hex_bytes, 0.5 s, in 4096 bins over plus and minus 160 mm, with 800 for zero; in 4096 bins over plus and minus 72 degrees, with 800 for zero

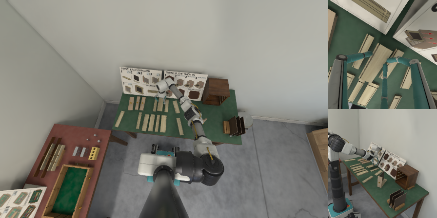R -18 1131 577, 1 100 0, 99 -1 -12, 41, tips 0 -41 199, 9 17 195, -11 17 195. Base. Camera 1181, 0 92 40, 100 0 0

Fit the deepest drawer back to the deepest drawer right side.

8018187FE804800800DAA80080080080E7EE8007F47E17FF8092DD803
